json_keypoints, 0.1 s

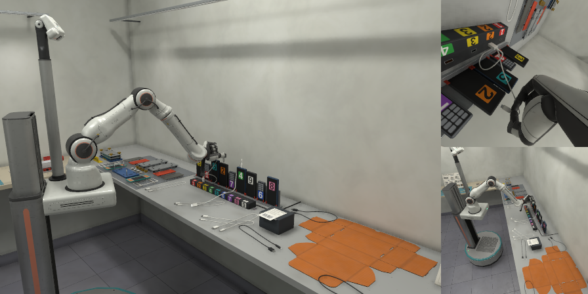R 844 274 982, 97 17 -15, -18 98 -11, 0, tips 24 56 155, 27 74 157, 9 64 89, -14 61 80, -31 59 72. Base. Camera 106 -1652 1538, 34 91 -24, 94 -35 -1
{"arm": {"points": [727.0, 254.2, 1000.2, 845.8, 264.5, 983.2, 842.1, 284.0, 980.9], "thumb": [23.9, 56.1, 155.3], "index": [27.2, 73.9, 157.1], "middle": [9.3, 64.3, 88.9], "ring": [-14.5, 61.0, 79.7], "little": [-31.0, 59.3, 72.1]}, "base": [0.0, 0.0, 0.000]}

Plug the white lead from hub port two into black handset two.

{"arm": {"points": [726.1, 265.5, 1005.3, 844.8, 266.0, 984.8, 842.4, 285.5, 981.2], "thumb": [25.6, 65.6, 150.8], "index": [28.7, 65.4, 152.6], "middle": [9.2, 63.9, 89.5], "ring": [-14.7, 61.2, 79.4], "little": [-31.1, 59.3, 71.5]}, "base": [0.0, -0.1, 0.000]}
